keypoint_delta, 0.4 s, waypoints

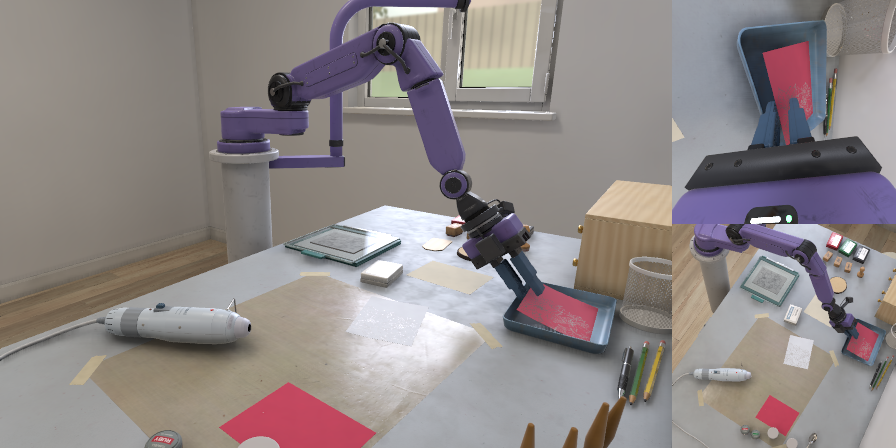R 325 325 701, 54 76 -36, 63 -65 -43, 18. Camera 365, 0 28 96, 100 0 0

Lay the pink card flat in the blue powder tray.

R474469517482519514519480488
